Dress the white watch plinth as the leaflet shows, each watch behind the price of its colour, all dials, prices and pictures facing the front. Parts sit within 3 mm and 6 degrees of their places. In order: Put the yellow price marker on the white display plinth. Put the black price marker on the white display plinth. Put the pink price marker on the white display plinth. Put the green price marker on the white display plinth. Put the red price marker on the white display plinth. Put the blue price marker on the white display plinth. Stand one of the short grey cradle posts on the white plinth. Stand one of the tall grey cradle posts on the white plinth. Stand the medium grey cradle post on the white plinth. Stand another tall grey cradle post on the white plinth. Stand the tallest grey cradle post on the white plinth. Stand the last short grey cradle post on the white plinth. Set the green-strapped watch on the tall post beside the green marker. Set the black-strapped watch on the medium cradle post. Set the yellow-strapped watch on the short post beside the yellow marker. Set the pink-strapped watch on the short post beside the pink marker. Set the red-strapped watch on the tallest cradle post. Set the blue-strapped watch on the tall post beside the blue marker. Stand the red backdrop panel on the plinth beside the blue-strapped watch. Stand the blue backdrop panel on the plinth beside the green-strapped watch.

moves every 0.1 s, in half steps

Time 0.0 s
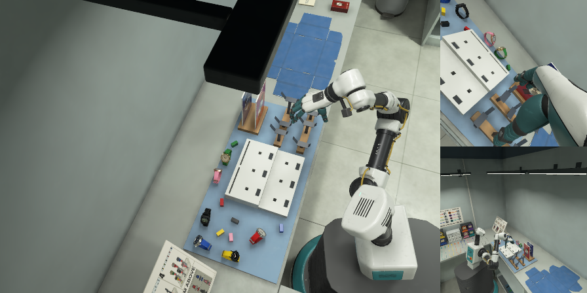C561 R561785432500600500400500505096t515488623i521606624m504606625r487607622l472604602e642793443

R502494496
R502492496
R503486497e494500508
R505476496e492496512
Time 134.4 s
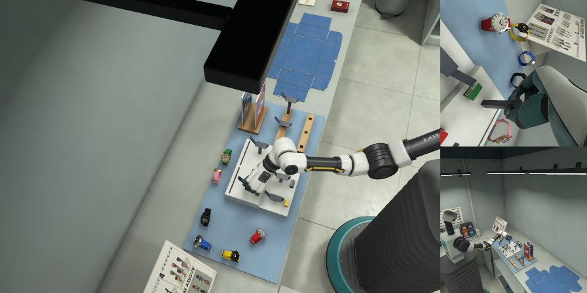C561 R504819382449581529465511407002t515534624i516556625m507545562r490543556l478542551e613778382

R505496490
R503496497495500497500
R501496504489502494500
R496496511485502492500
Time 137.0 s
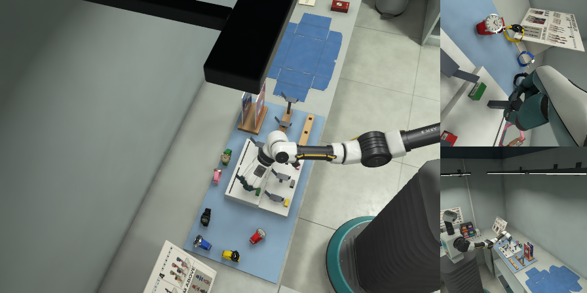C561 R503823385457589515464498407009t515529624i515561625m507545563r490543556l478542551e607771390

Rt500491500i499512500m500499506r500499504l500499504
Ri500505500m500498508r500498506l501498506
Rm500500506r500499505
Rm500500505l500499502
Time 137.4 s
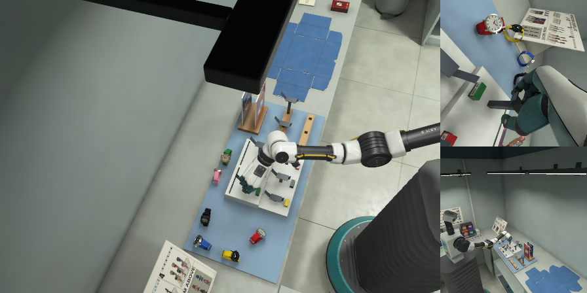C561 R503823385457589515464498407023t515520624i515573625m507543571r490541563l479540557e607771390

R503486497r500500502l500500502
R502468499m499501502r500500502
R504456502
R508454509
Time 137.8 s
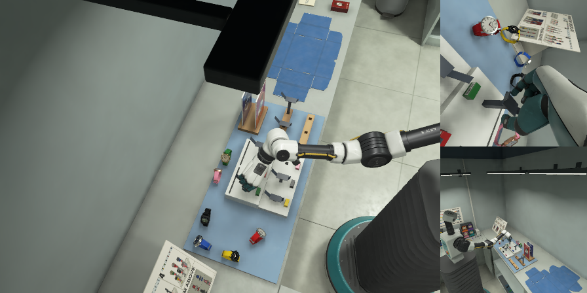C561 R503818385457589515464498407023t515520624i515573625m506544574r490541566l478539559e608771390

R518462530499500498500
R530468556499500496500
R542476580499498496500
R548482593499498496500
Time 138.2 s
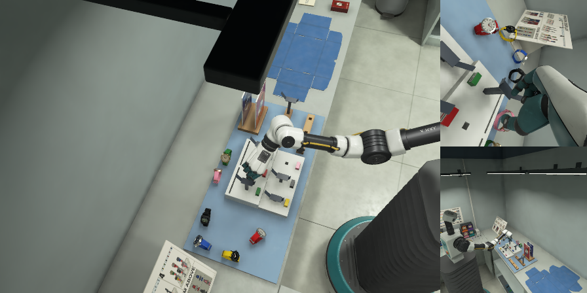C561 R508812396458590514465498406023t515520624i515573625m506544574r490541566l478540559e611776396

R549488597498500494500
R549488597498500494500
R551490596500498494500
R551492593500498494500
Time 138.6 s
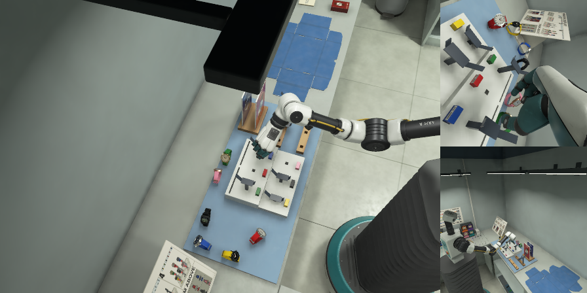C561 R518810417461591513465498406023t515520624i515573625m506544574r490541566l478540559e616780411

R552492595500500494500
R552492598499500496500
R554492596499500496500
R552492595499500496500
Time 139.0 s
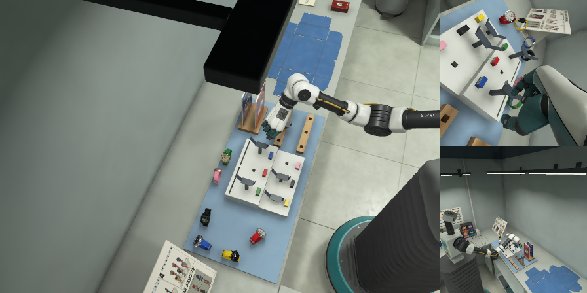C561 R528810435464592512465499406023t515520624i515573625m506544574r490541566l478540559e623781426

R554492593499500496500
R554494593500500497500
R555494595502500496500
R556494592
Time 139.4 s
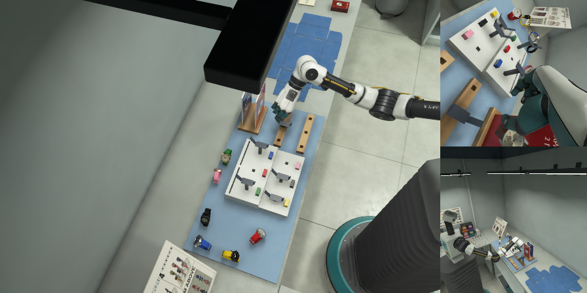C561 R540809457466593512465500406023t515520624i515573625m506544574r490541566l478540559e631777440

R556496592500502497500
R554500588
R547504573
R532510546
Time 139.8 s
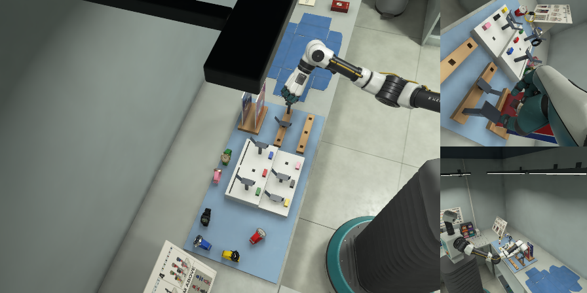C561 R550809475467594513465500407023t515520624i515573625m506544574r490541566l478540559e637772450

R517508523
R508502506
hold
hold
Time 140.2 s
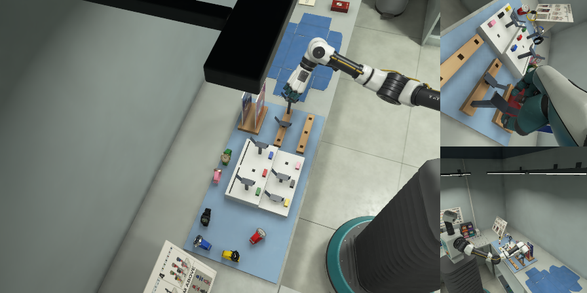C561 R553811479467594513465500406023t515520624i515573625m506544574r490541566l478540559e638771451

hold
R503516497
R503534497499502498500
R502542496
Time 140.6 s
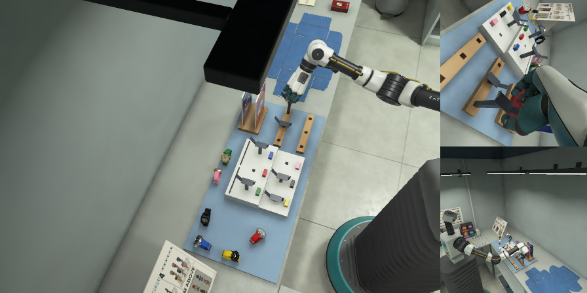C561 R553814479468594512464500407023t515520624i515573625m506544574r490541566l478540559e638772450

R500534497
R502524496
R505512496
R506504498
